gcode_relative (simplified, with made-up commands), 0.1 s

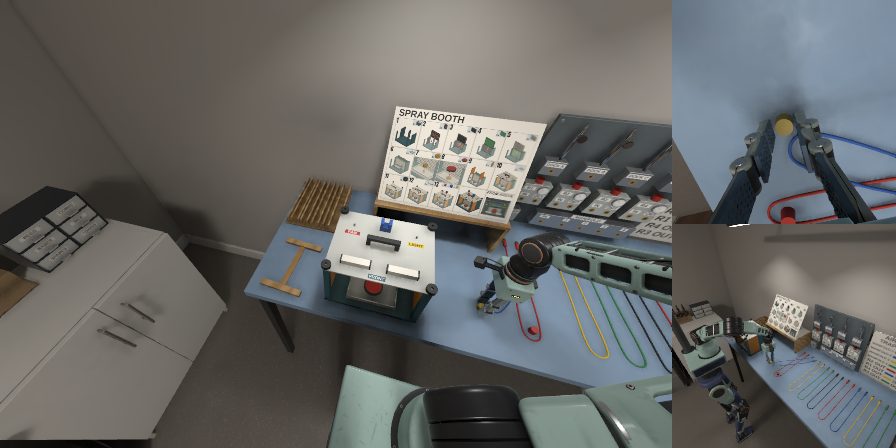R 402 -191 30, 0 0 -100, 100 -1 0, 26. Base. Head 15 49. Camera -5 156 732, 64 18 -75, 27 -96 0

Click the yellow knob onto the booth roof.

G91 G1 X0.0 Y0.0 Z0.0 A0.0 B0.0 C0.0 S0.1
